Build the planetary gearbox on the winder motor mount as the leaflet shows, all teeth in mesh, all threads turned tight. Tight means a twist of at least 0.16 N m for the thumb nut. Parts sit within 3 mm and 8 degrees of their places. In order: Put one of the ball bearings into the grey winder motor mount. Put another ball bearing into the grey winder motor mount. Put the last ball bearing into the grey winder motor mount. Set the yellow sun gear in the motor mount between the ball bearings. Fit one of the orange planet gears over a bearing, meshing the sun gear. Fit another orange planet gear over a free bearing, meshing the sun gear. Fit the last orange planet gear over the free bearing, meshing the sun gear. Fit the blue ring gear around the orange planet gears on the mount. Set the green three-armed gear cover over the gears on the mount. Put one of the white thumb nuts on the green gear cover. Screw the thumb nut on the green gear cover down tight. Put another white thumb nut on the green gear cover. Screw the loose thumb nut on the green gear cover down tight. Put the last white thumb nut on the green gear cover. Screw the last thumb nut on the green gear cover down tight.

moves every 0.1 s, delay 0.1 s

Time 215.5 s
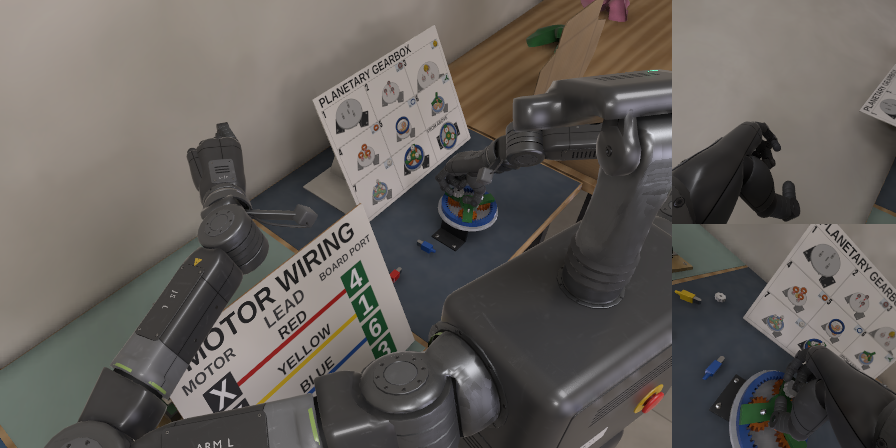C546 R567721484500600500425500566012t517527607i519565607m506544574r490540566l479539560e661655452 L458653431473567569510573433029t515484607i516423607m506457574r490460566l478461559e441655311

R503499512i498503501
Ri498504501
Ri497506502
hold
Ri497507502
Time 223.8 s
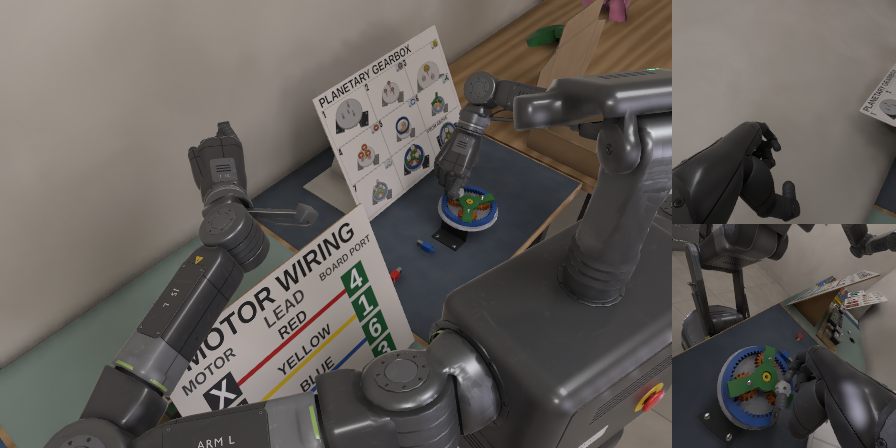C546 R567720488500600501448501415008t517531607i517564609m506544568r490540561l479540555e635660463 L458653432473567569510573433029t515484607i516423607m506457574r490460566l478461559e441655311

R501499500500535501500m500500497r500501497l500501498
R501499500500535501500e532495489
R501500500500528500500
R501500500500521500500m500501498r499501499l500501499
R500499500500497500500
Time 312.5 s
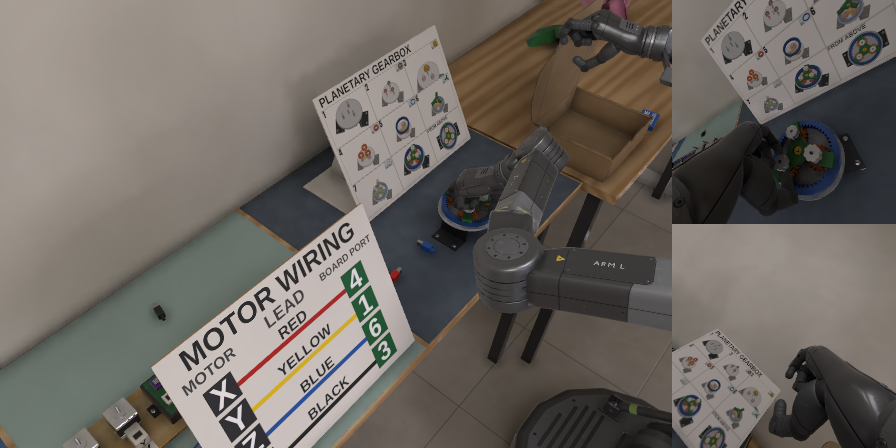C546 R615653518436567537435427521020t517523607i517571608m507544574r490541566l479539559e737652518 L574720475500600500589500455015t517473607i517430609m506456574r490460566l479461560e565667390

L502499503i501506498
L492499506i501507497
L483499508i501506497
L481499508i500501500
L488499502i499498501
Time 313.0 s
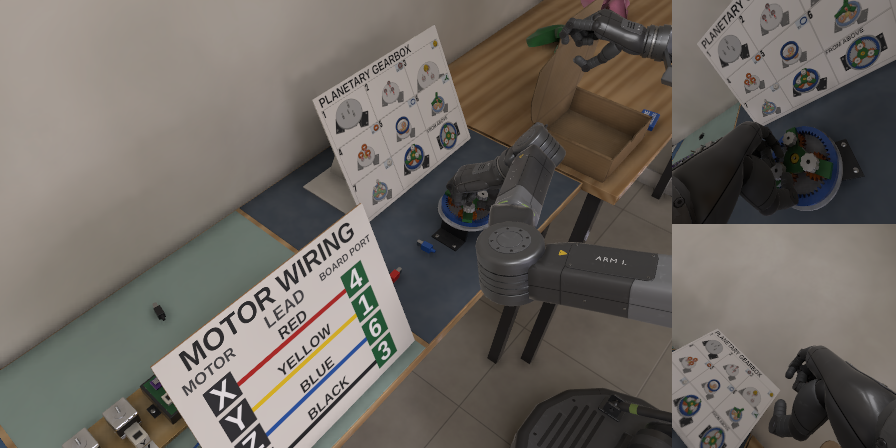C546 R616653518436567537436426521020t517523607i517571608m507544574r490541566l479539559e737652518 L572720478500600499589499454013t517473607i518436606m506456574r490460566l479461560e566666392

L497499495
L500499489
L499499486t499498499i500499500
L495499486t497499499
L491499487t496498499
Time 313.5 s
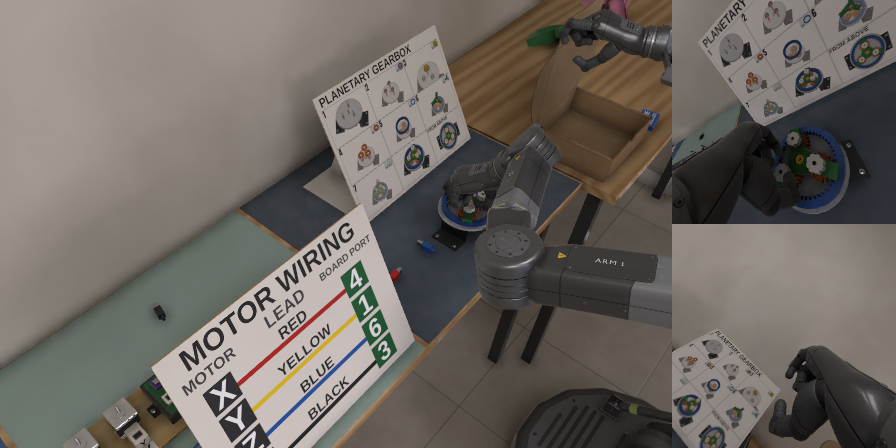C546 R616653518436567537436427521020t517523607i517571608m507544574r490541566l479539559e737652518 L571720477500600500589500454015t520474607i517433608m506456574r490460566l479461560e565666390

L487500491
L486500494t496497498
L494500493t496496497e497497495
L505501492t498495497e498498497
L516500491t499496497
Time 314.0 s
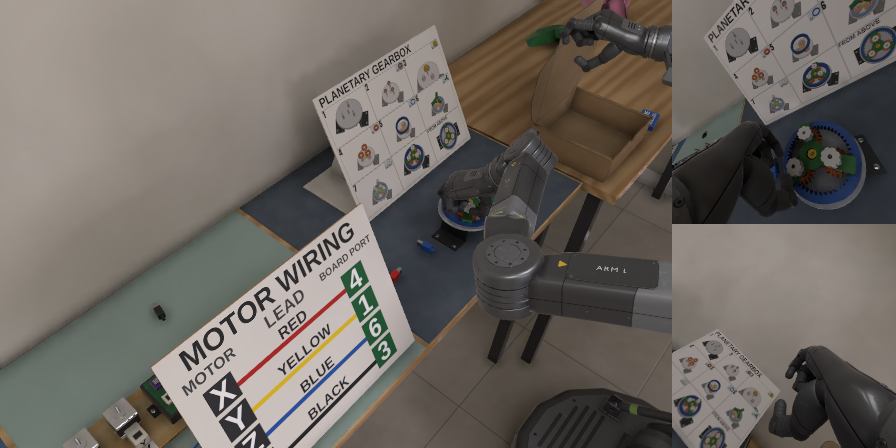C546 R616653517435567537436426521020t517523607i517571608m507544574r490541566l479539559e737652518 L568720473500600500589500454014t515473606i517433608m506456574r490460566l479461560e563666386

L519499490t501500500
L512498495t502501501
L503499502t502502502
L499500508
L500500511i500503499
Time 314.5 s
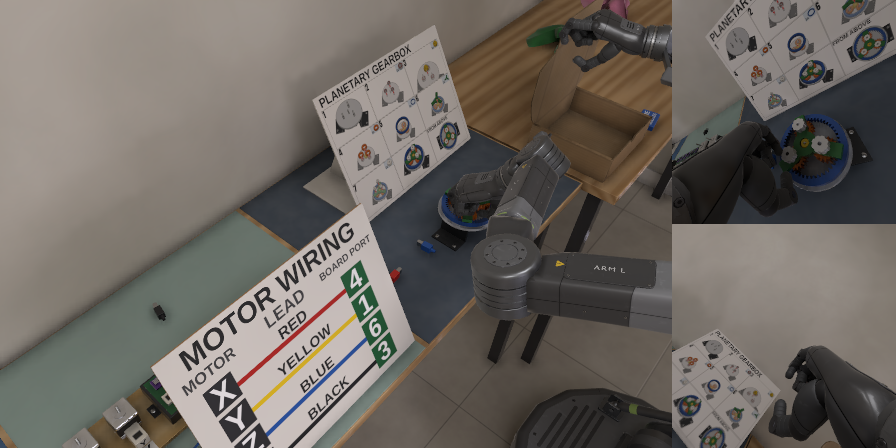C546 R616653517436567537436426521020t517523607i517571608m507544574r490541566l479539559e737652518 L573720471500600500589500455014t517473606i517431608m506456574r490460566l479461560e563666386

L500499510
L498499507
hold
Li500502500
Li500500501
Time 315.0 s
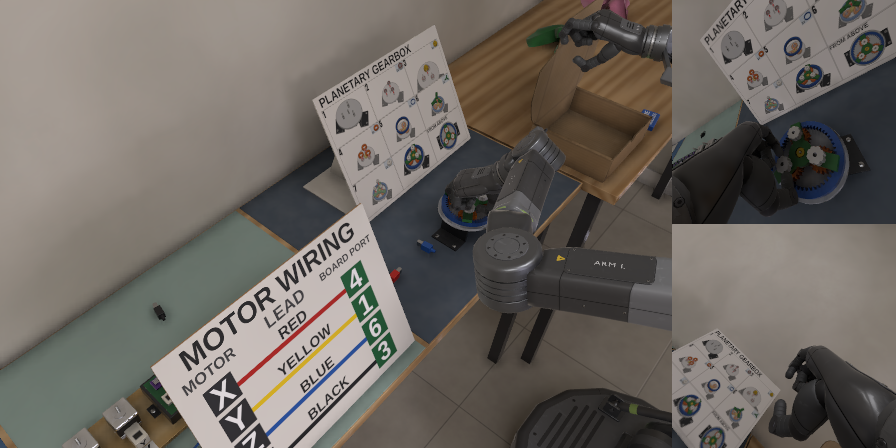C546 R616653518436567537436427521020t517523607i517571608m507544574r490541566l479539559e737652518 L572720475500600500589499454014t517473607i517433607m506456574r490460566l479461560e565667389

Li500499500
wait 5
L502499497
L504499496
L507499499
L509500503i500501500
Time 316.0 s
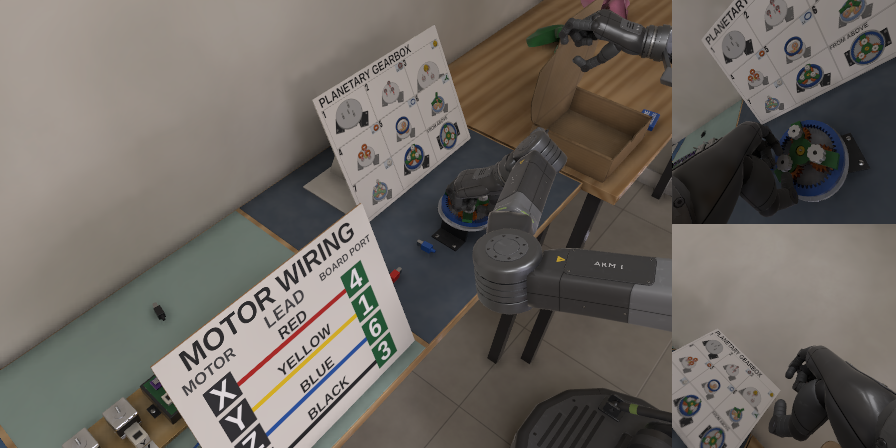C546 R616653518436567537435427521020t517523607i517571608m507544574r490541566l479539559e737652518 L573720474500600500589500454014t517473607i517432608m506456574r490460566l479461560e565667389

L512500504
L511500502i500504500
L502499504
L492499506i501507498
L483499508e501495504
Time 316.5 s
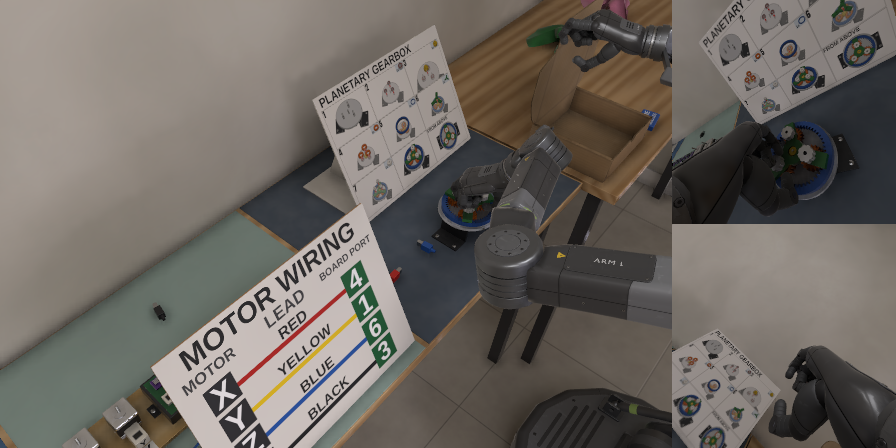C546 R616653518436567537436427521020t517523607i517571608m507544574r490541566l479539559e737652518 L575720477500600500589500454014t517473607i517432609m506456574r490460566l479461560e566667391

L481499508i500501499
L489499502i500499500
L498499495i500498500
L500499489t499498499
L498499486
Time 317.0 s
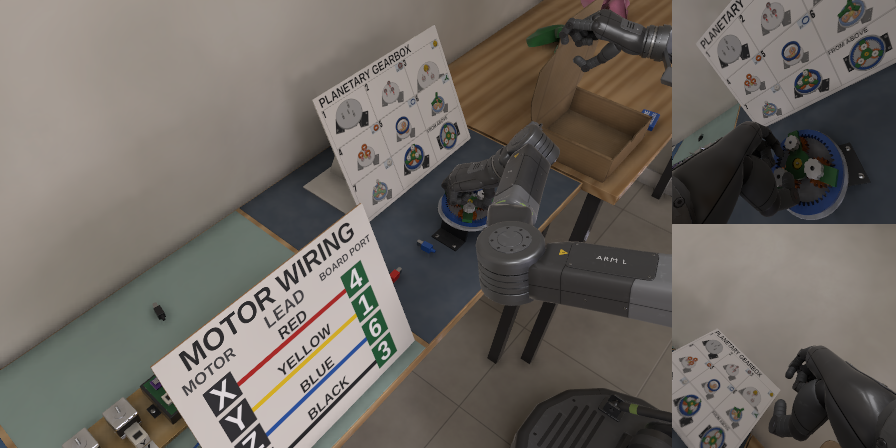C546 R616653518436567537436427521020t517523607i517571608m507544574r490541566l479539559e737652518 L571720479501600500589499454014t519474607i518433607m506456574r490460566l479461560e566666392

L494499485
L490499487t496498499
L486500491
L486500494t495497498
L494500494t496495497
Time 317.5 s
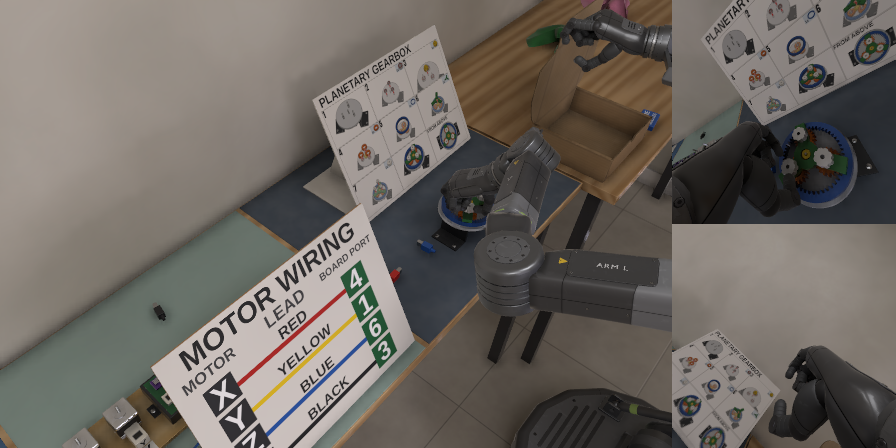C546 R616652517435567537436426521020t517523607i517571608m507544574r490541566l479539559e737652518 L569720474501600500589499454017t518476608i518433607m506456574r490460566l479461560e564666387

L505500492t498495497
L517500491
L520499489t501500500e500500500
L512498495t502502501
L502498503
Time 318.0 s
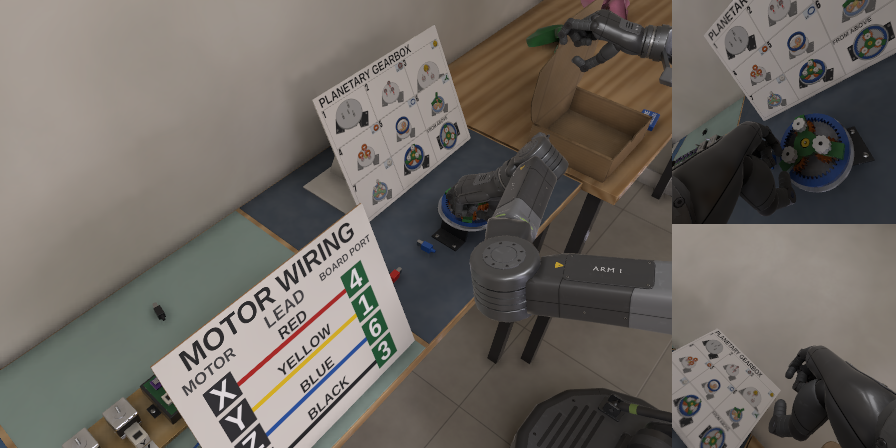C546 R615653518436567537435427521020t517523607i517571608m507544574r490541566l479539559e737652518 L573720470500600500589500454013t515471605i517431608m506456574r490460566l479461560e563667385

L499500509
L501499511i500503500
L505499511
L509499509
L512499506
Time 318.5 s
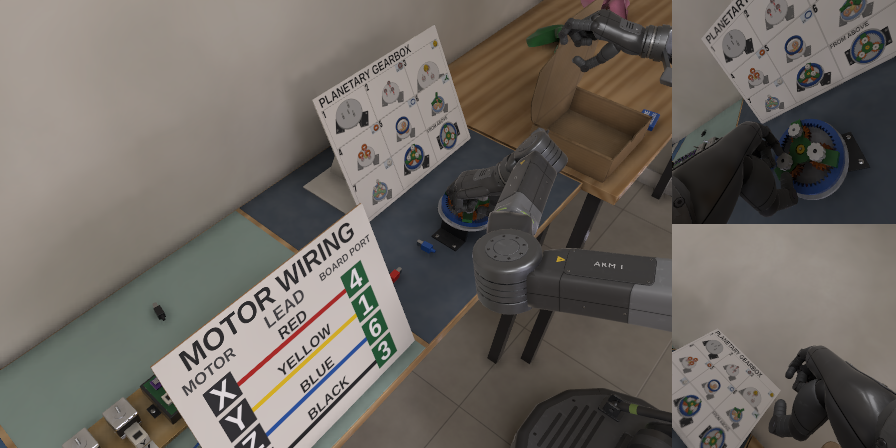C546 R615653518436567537435427521020t517523607i517571608m507544574r490541566l479539559e737652518 L573720474500600500589500455015t517473606i517431609m506456574r490460566l479461560e565667389

L511499502i501504498
L502499503
L492500506i501507497
L483499508i501506497
L481499508i500501500
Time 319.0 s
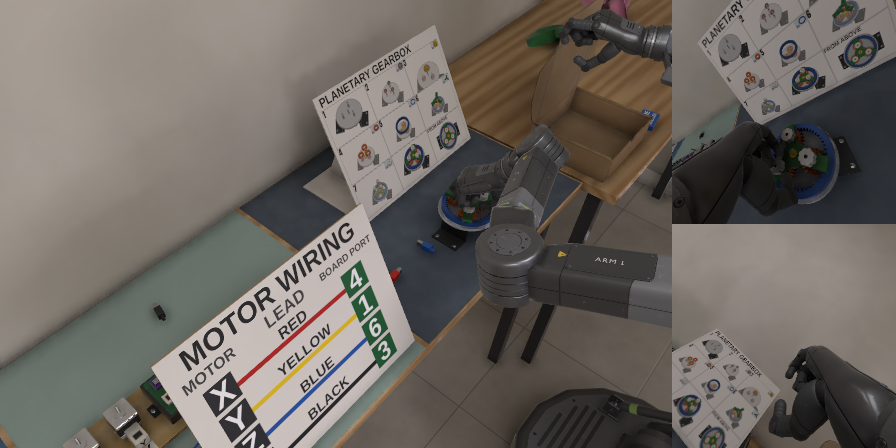C546 R616653518436567537436426521020t517523607i517571608m507544574r490541566l479539559e737652518 L574720478500600500589500454013t517473606i518435607m506456574r490460566l479461560e566667392

L488499502i500498501
L497499495t500499500
L500499488e495497492
L499500485t498498500
L495500485t497499500
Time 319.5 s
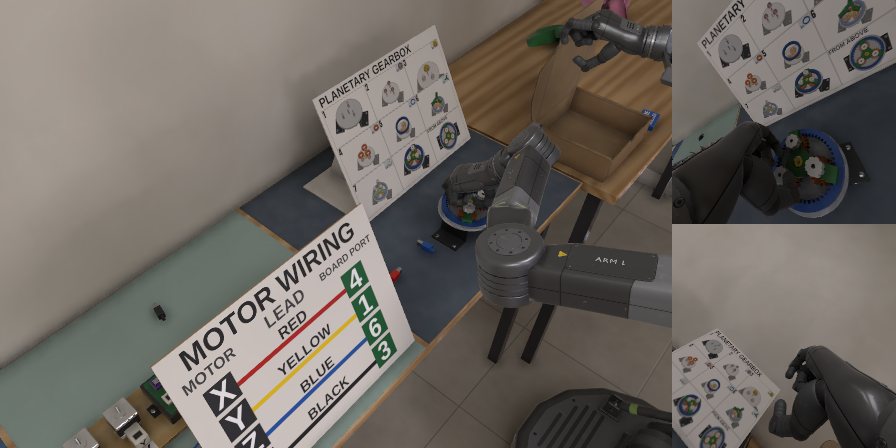C546 R616653518436567537436427521020t517523607i517571608m507544574r490541566l479539559e737652518 L571720478501600500589500454014t520474606i518433607m506456574r490460566l479461560e566666391

L490500487
L486500491t496498499
L486500495t496497498
L494500494t495496498
L505501492t497495497
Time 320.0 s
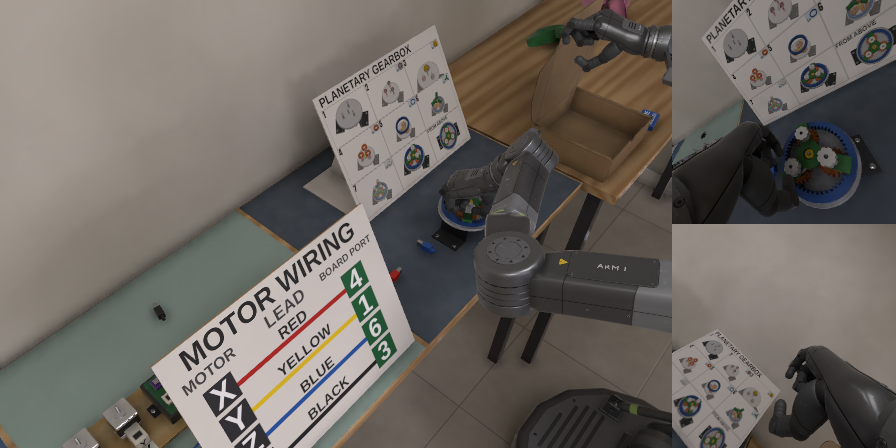C546 R616652517435567537436426521020t517523607i517571608m507544574r490541566l479539559e737652518 L568720473500600500589499454016t516475608i518433607m506456574r490460566l479461560e564666387

L516500490t500496498
L519499489t502500500
L512498495
L503499503t502502501
L499500509
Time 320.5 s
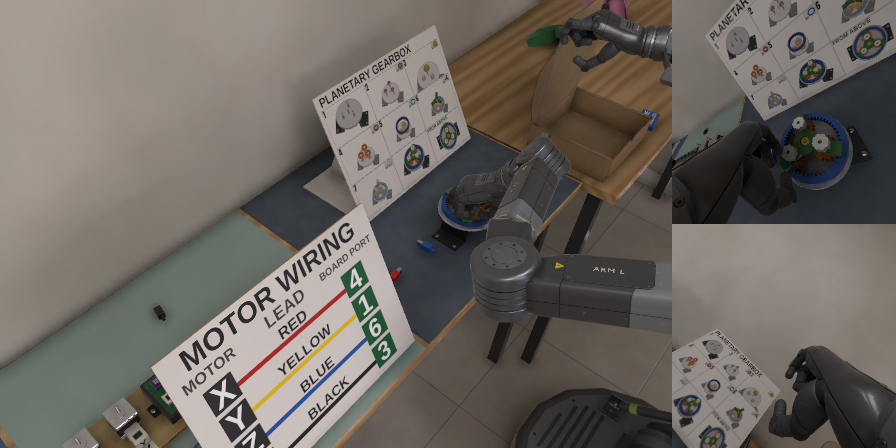C546 R616653518436567537436427521020t517523607i517571608m507544574r490541566l479539559e737652518 L573720470500600500589500455014t516472606i517431608m506456574r490460566l479461560e563667385

L501499512
L505499511
L509498510i500502499e504497511
L512499506i500503499
L512499503
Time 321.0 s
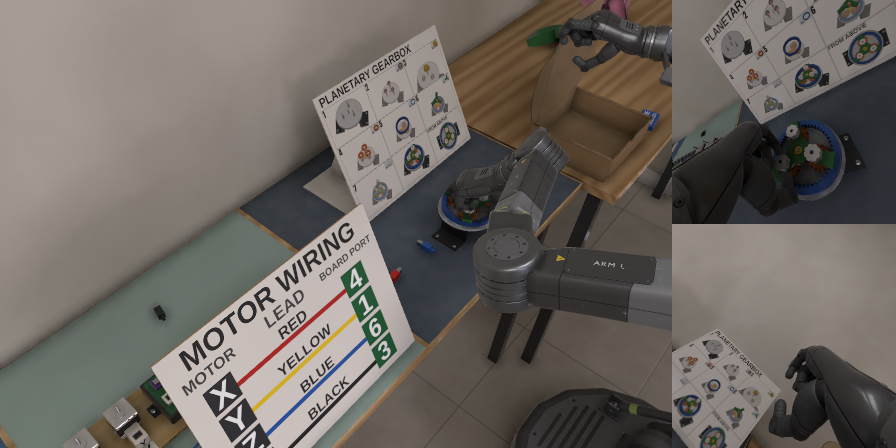C546 R615653518436567537435427521020t517523607i517571608m507544574r490541566l479539559e737652518 L574720475500600500589500455015t517473606i517430608m506456574r490460566l479461560e565667390

L503499503
L492500506i501507498
L482499508
L480499508i500501500
L489499502i500498501
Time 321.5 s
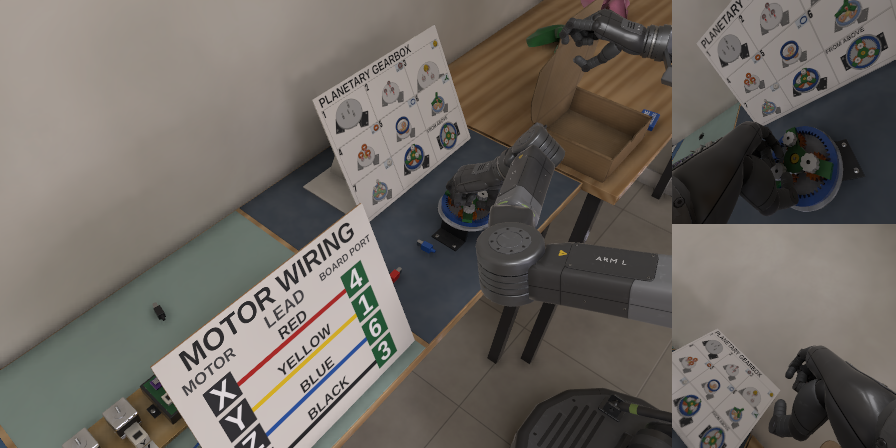C546 R616653518436567537436426521020t517523607i517571608m507544574r490541566l479539559e737652518 L572720479500600499589499454013t517473606i518435607m506456574r490460566l479461560e566667392

L497499495
L500499488
L498499486t498499499
L495500485
L491500487t496498499
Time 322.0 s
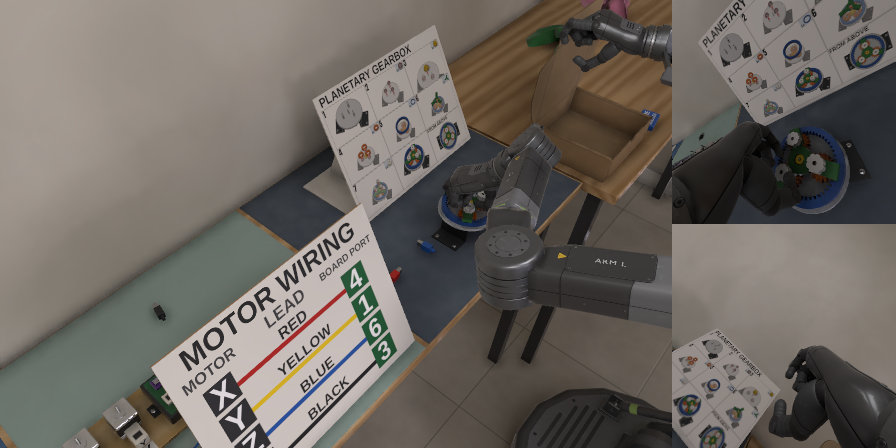C546 R616653518436567537436427521020t517523607i517571608m507544574r490541566l479539559e737652518 L571720477501600500589500454015t520474607i518433608m506456574r490460566l479461560e565667390

L486500491t495498499
L486500494t495497499
L493501493t495496498e497496495
L505501492t497495497
L517500491t500497498
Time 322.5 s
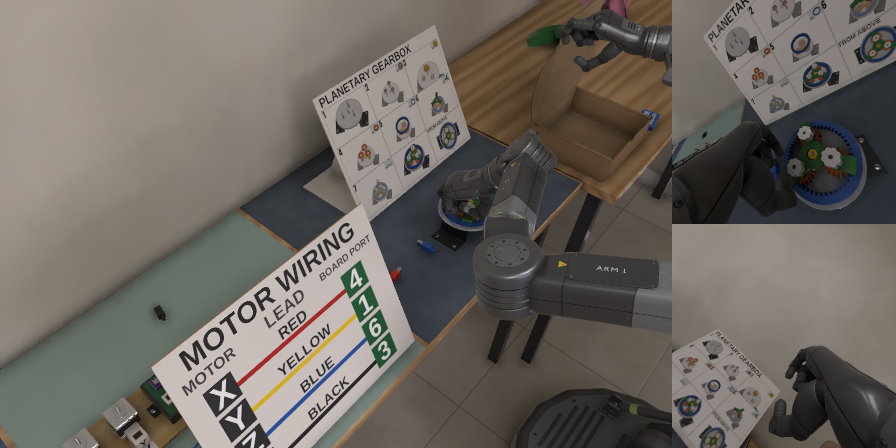C546 R616653517435567537436426521020t517523607i517571608m507544574r490541566l479539559e737652518 L568720473500600500589500454014t515473606i518433608m506456574r490460566l479461560e564666386

L519499490t502500500
L512499495t503501501
L503499502
L500499508i500502499
L500499511t500501500
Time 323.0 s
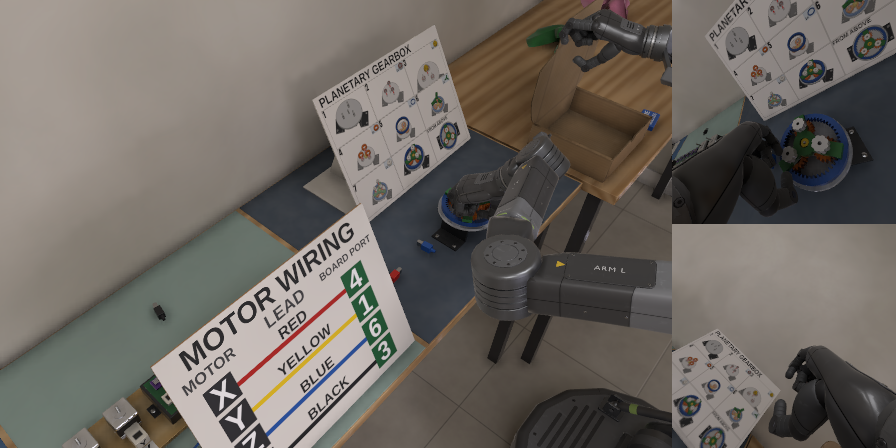C546 R616653517436567537436426521020t517523607i517571608m507544574r490541566l479539559e737652518 L572720471500600500589500455014t517473606i517432608m506456574r490460566l479461560e564667386

L500499510i500502499
L498499507
L498499503
Li500502499
Li500501500
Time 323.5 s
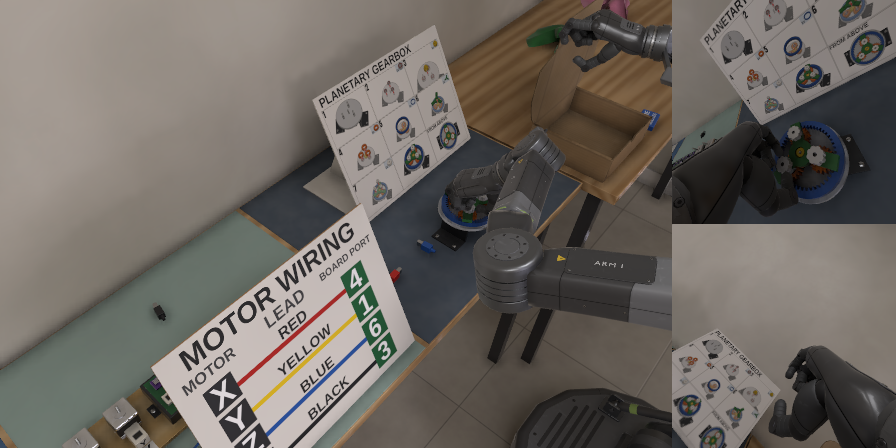C546 R616653518436567537436427521020t517523607i517571608m507544574r490541566l479539559e737652518 L572720475500600500589499454014t517473606i517433607m506456574r490460566l479461560e565667389

Li500499500
hold
hold
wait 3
L503499497
L505500496
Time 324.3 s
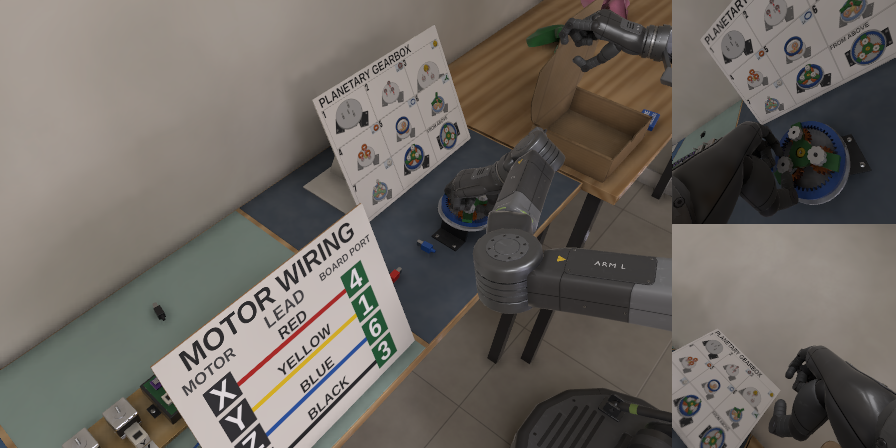C546 R616653518436567537436427521020t517523607i517571608m507544574r490541566l479539559e737652518 L572720475500600500589500454014t517473606i517433607m506456574r490460566l479461560e565667389

L507500499
L509500503i500501500
L511500503
L511499502i500504500
L503499504
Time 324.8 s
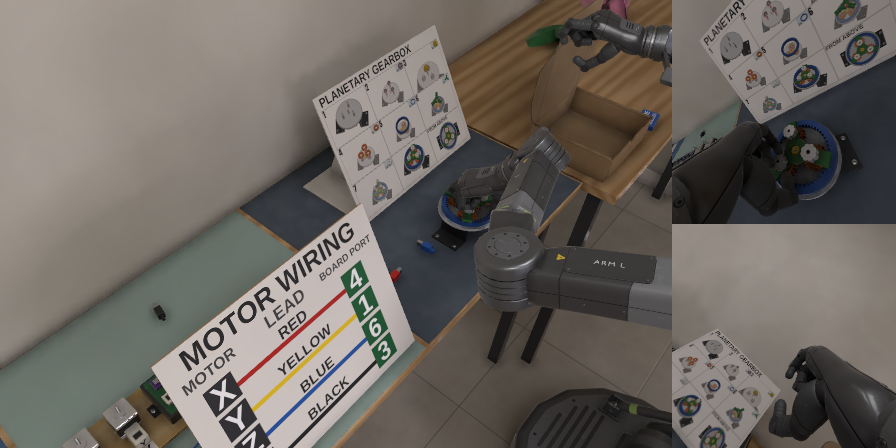C546 R615653518436567537435427521020t517523607i517571608m507544574r490541566l479539559e737652518 L575720476500600500589500455016t517473606i517429609m506456574r490460566l479461560e566667390

L493500507i501507498
L483499509i501507498e500495504
L480498508i500502499
L488499502i500499500
L498499494t500499500
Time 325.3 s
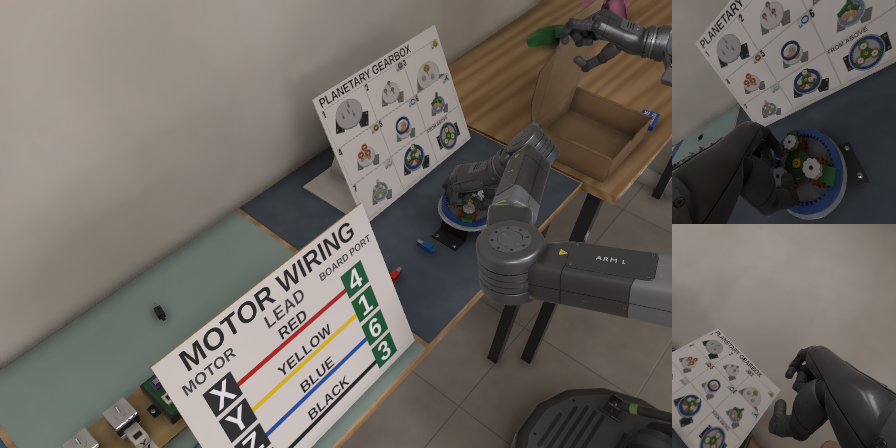C546 R616653518436567537436427521020t517523607i517571608m507544574r490541566l479539559e737652518 L570720479501600500589499454015t518475607i518435607m506456574r490460566l479461560e566666392

L500499488
L498499486i500499500
L494500486t497499500
L491500487t496498499
L487500491t495498499
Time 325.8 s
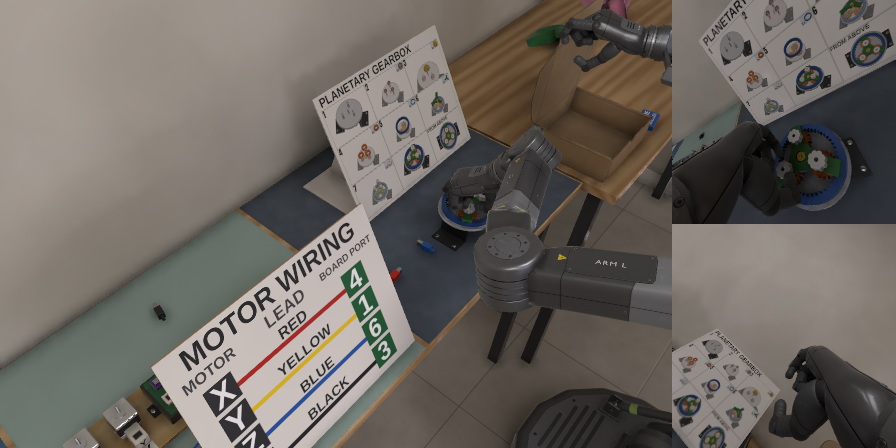C546 R616653518435567537436426521020t517523607i517571608m507544574r490541566l479539559e737652518 L571720475501600500589499454015t520475607i517433608m506456574r490460566l479461560e565666389

L486500494t495497498
L494500494
L506500492t498495497
L518500490t501497499
L519499489t502500500e500500499
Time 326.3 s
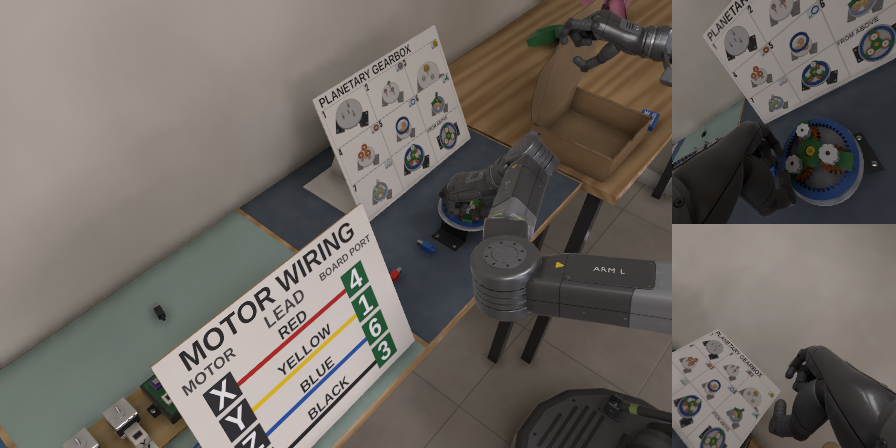C546 R615653518436567537435427521020t517523607i517571608m507544574r490541566l479539559e737652518 L569720472500600500589500454012t515472605i517433608m506456574r490460566l479461560e563667386

L511498495t503502501
L502498503
L499500509
L500499511i500503499
L500498510
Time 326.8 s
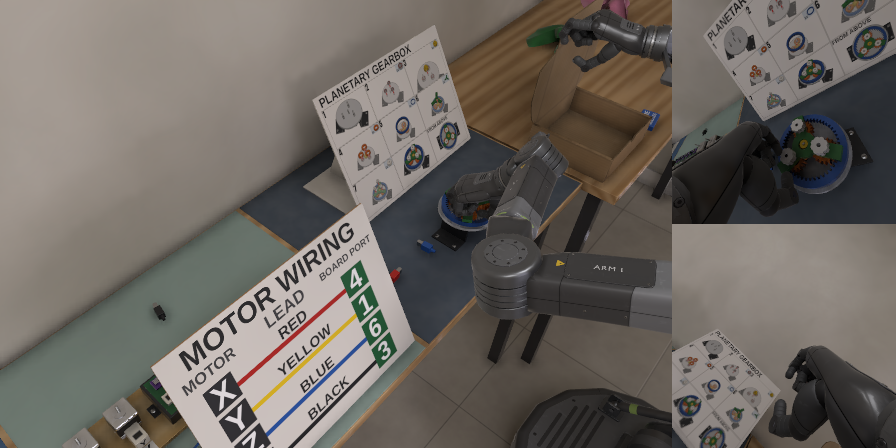C546 R615653518436567537435427521020t517523607i517571608m507544574r490541566l479539559e737652518 L572720472500600500589500455014t518473606i517431608m506456574r490460566l479461560e564667387

L498498507
hold
hold
hold
Li500499500
hold
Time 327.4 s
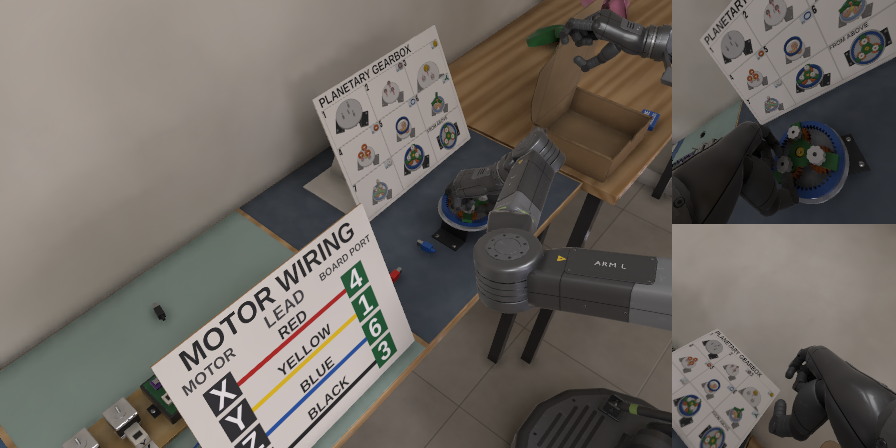C546 R616653518436567537436427521020t517523607i517571608m507544574r490541566l479539559e737652518 L572720475500600500589500454014t518473606i517433607m506456574r490460566l479461560e565667389

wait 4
L500499499500493500500
L500499499500486500500
L501499499500482500500
L501499499500481500500
L500499498500481501500
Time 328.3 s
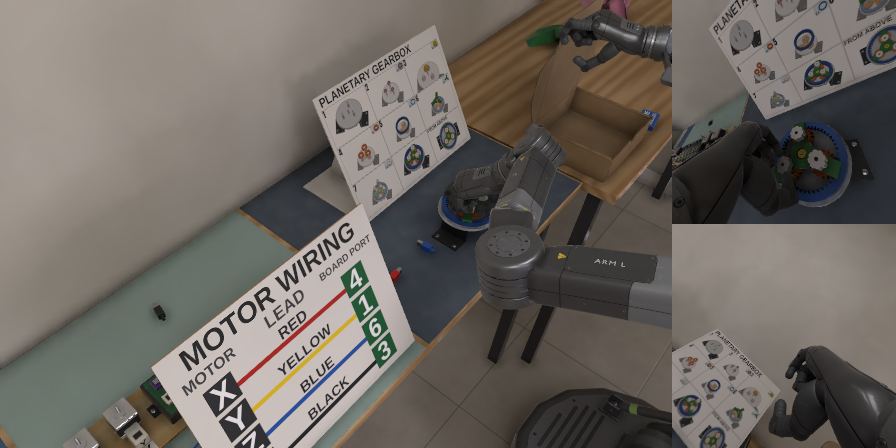C546 R616653518436567537435427521020t517523607i517571608m507544574r490541566l479539559e737652518 L572720475501600500595499467014t518473606i517433607m506456574r490460566l479461560e567668392

L500499498500482501500e509501515
L500499499500489500500
L500499499500495500500
hold
hold
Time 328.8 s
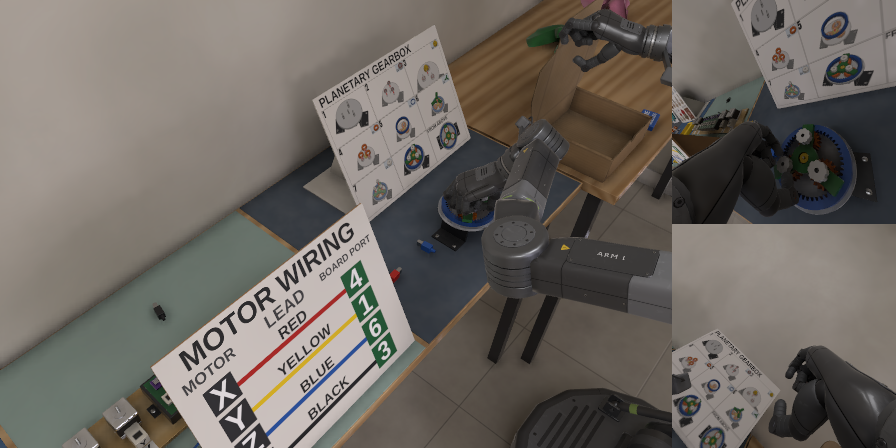C546 R616653518436567537436427521020t517523607i517571608m507544574r490541566l479539559e737652518 L572720475500600500599500490014t518473606i517433607m506456574r490460566l479461560e570669397

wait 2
L500498500t500497500i500502500
Lt500495500i501505500
L500498499
Li501505500
Lt500499499i500503499r500500499
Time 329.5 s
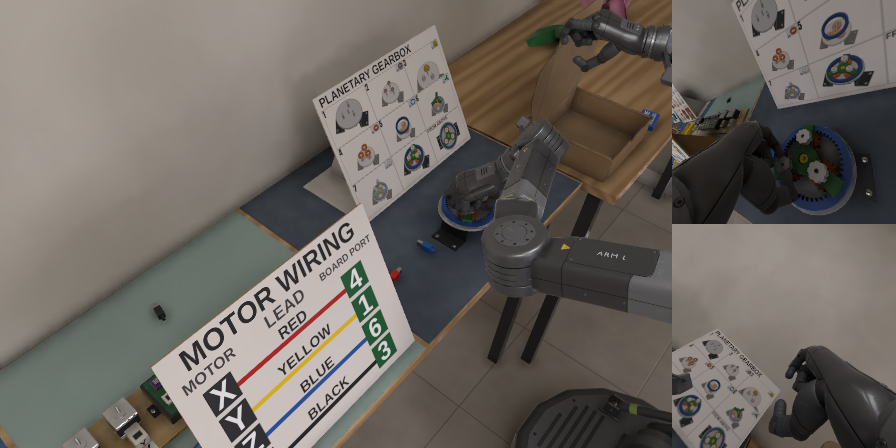C546 R616653518436567537435427521020t517523607i517571608m507544574r490541566l479539559e737652518 L572720475500600500599500490009t518470607i518436608m506456574r490460566l479461560e570669398

Lt501490495i502511494m500500497r500500497l500500498
Lt501483490i503517489l501500497
Lt502481490i504518489m500500497r500500497
Lt502479489i502520488m500500497r500500497l501499497
Lm500500497r500500497
L500499498500502500500m500500497r500500497l500500498
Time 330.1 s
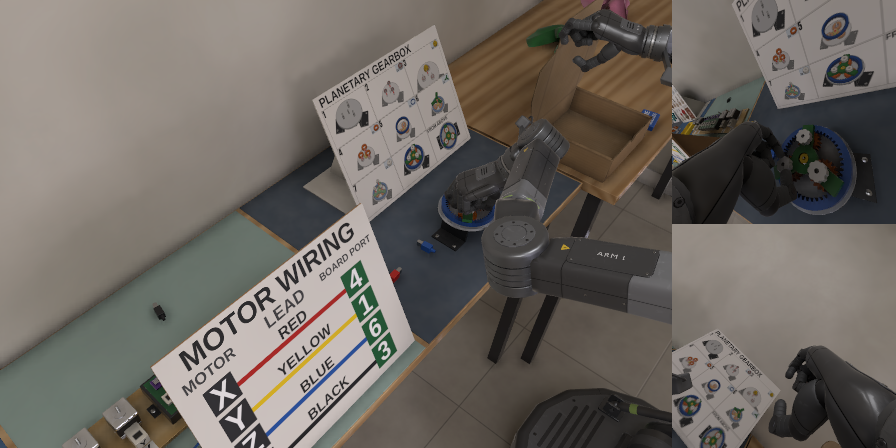C546 R616653518436567537435427521020t517523607i517571608m507544574r490541566l479539559e737652518 L572720475500600500599500490008t518469606i518437608m506456570r490460562l479461556e570668397

L500499499500514500500m500500497r500500497l500500498
L500499499500527500500
L500499499501535500500t503479488m500500497r500499497l500499498
L500499499501536500500e484491472
L500499499500537500500m500500497l500499498
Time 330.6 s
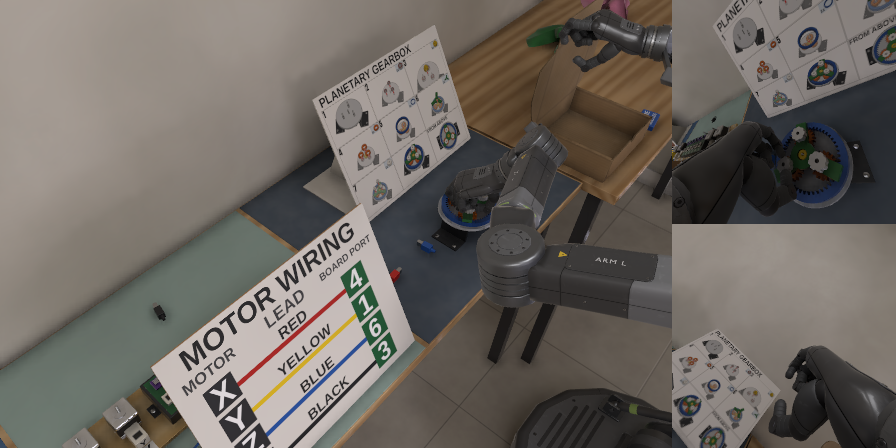C546 R616653518436567537435427521020t517523607i517571608m507544574r490541566l479539559e737652518 L572720475500600500593500463008t517469607i519437608m506456566r490460558l479460553e566667391

L500499500500536500500
L500499500500533500500m500499498r499499499l500499499
L500499500501528500500
L500499500501520500500
L500499500501512500500t503479488r500498499
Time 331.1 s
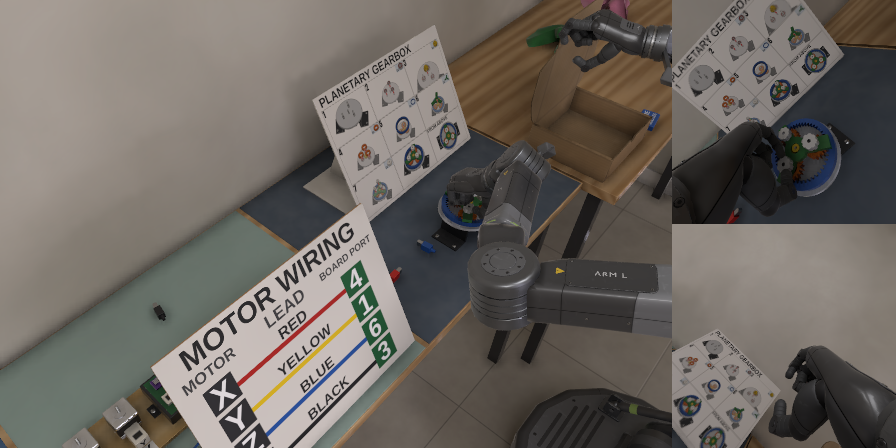C546 R615653518436567537435427521020t517523607i517571608m507544574r490541566l479539559e737652518 L572720475500600499559499419008t518469607i519437608m506455562r490458556l478458551e561664380

L500499500500505500500
hold
hold
Lt502483491i502516491
Lt500494498i500506498
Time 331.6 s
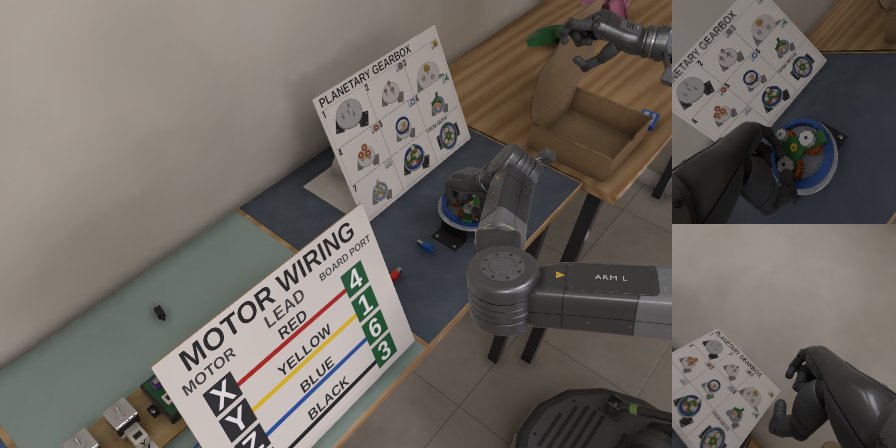C546 R616653518436567537435427521020t517523607i517571608m507544574r490541566l479539559e737652518 L571720475500600499550499413008t518469607i519437608m506455562r490457556l478458551e560664378

Lt500501500i499499500
Lt500502500i497498500
Lt501503500i499497500
Lt501503501i500497500
Lt501505501i500496500
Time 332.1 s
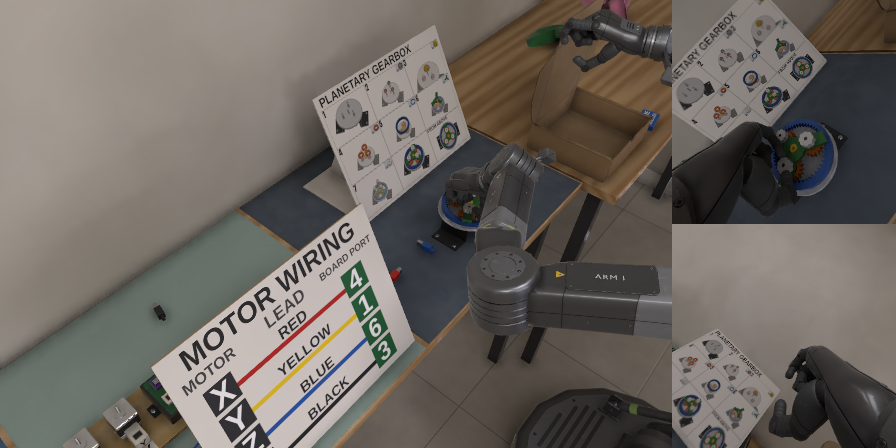C546 R616653518436567537436427521020t517523607i517571608m507544574r490541566l479539559e737652518 L572720475500600500550500413011t517471607i519436608m506455562r490457556l478458551e560664378

L500499498t500503500m500500501r500500501
Lt500501499i499497500m500501502r500501502l500501501
hold
hold
Ll500500501
hold
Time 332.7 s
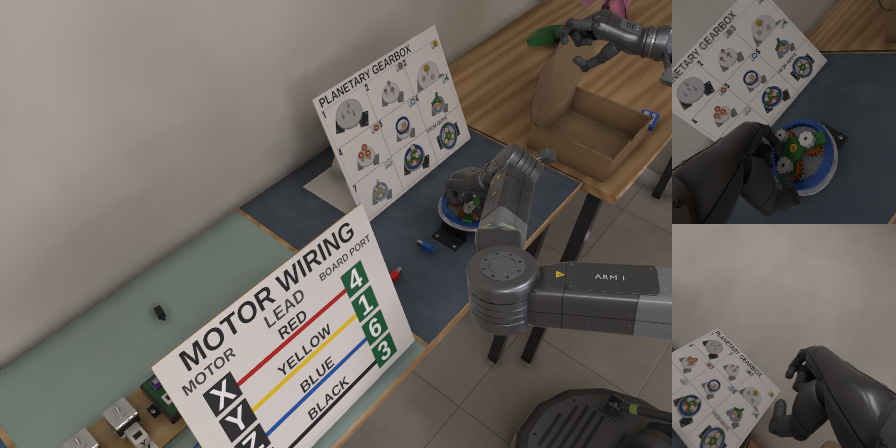C546 R616653518436567537435427521020t517523607i517571608m507544574r490541566l479539559e737652518 L572720475500600500550500413016t518475607i518431608m506456564r490458558l478459552e560664378

hold
L500499499500492500500t499498499i499502499m500500510r500502508l501502507e501498505
L500499498500483500500t499496499i499505498m500500508r500502507l501502506
L501499498500471500500t500493498i500507497m500500503r500501502l501500502
L502499498500462500500t500500501i499500500m500500503r500500502l501500502
L502499499500457500500t500502501m500500502r500500502e515508533
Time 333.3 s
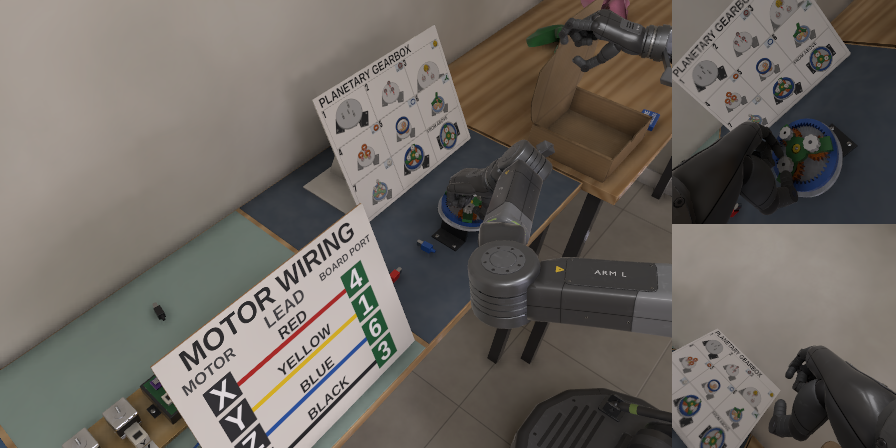C546 R615653518436567537435427521020t517523607i517571608m507544574r490541566l479539559e737652518 L571720475501600500571499429010t517471605i518436606m506456571r490459563l478460557e561664381

L501499499500456501500t500503501i499497502m500500503r500500502l500500502
L501499499500460501500r500500501l500500501
L501499498499466501500r500500501
L501499498499479500500
hold
